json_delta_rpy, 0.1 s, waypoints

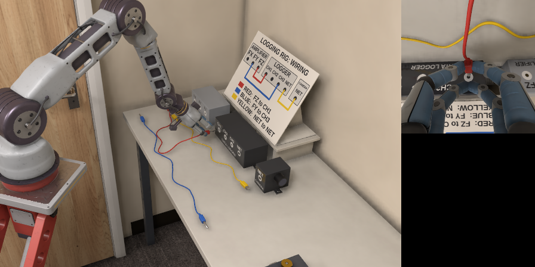R 779 -356 66, 43 -49 -76, 76 65 1, 8, tips 18 -11 146, 18 13 146, -18 5 145, -18 -5 145. Base. Camera -672 -779 1098, 78 24 -57, 30 -96 0

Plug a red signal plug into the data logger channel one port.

{"arm": {"position": {"x": 1.7, "y": -1.9, "z": -0.4}, "rotation": {"roll": -0.1, "pitch": 0.2, "yaw": -0.6}, "grip": 0.00, "thumb": {"thumb_x": 0.0, "thumb_y": 24.5, "thumb_z": -13.5}, "index": {"index_x": 0.0, "index_y": -35.0, "index_z": -20.5}, "middle": {"middle_x": 0.0, "middle_y": -32.5, "middle_z": -22.0}, "ring": {"ring_x": 0.0, "ring_y": 32.5, "ring_z": -22.0}}, "base": {"forward": -0.3, "left": -0.2, "turn_left": 0.0}}
